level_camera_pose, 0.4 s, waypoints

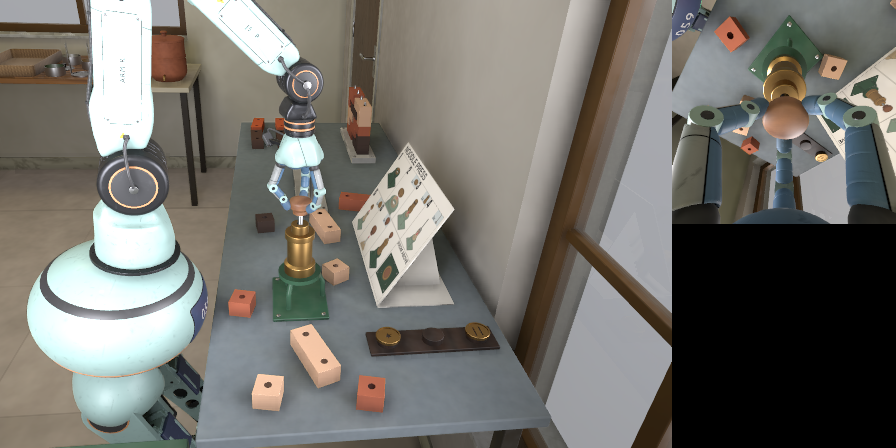R -56 481 956, 1 100 -1, 94 0 34, 38, tips 0 -25 145, 24 14 145, -24 14 146. Base. Camera 728, 2 48 87, 100 -4 0
R486620489501600499594500534038t500500500i500500500m500500500 B500500500

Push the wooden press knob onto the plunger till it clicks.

R486624489501600499594500534023t500529484i463478474m537478473
